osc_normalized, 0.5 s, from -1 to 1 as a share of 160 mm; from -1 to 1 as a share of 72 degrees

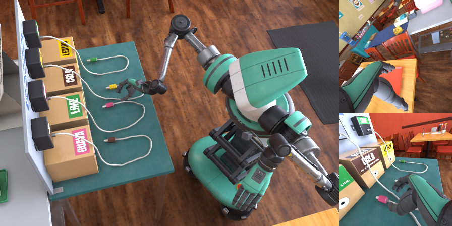R 489 -476 73, 68 -21 -70, -27 -96 3, 38, tips 15 21 124, 23 73 126, 6 73 125, -10 40 66, -21 39 59. L 487 270 320, 0 -1 -100, -97 -24 0, 96, tips 15 12 123, 21 -106 124, 4 -106 125, -13 -107 122, -28 -104 102. Base. Camera 1030 405 1457, -40 -39 -83, -77 64 6

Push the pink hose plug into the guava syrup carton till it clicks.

[0.061, -0.024, -0.060, 0.000, 0.000, 0.000, 0.20, 0.000, 0.000, 0.000, 0.000, 0.000, 0.000, 0.000, 0.000, 0.000, 0.000, 0.000, 0.000, 0.000, 0.000, 0.000, 0.000, 0.000, 0.000, 0.000, 0.000, 0.000, -1.00, 0.000, 0.000, 0.000, 0.000, 0.000, 0.000, 0.000, 0.000, 0.000, 0.000, 0.000, 0.000, 0.000, 0.000, 0.000, 0.000, 0.000, 0.000]
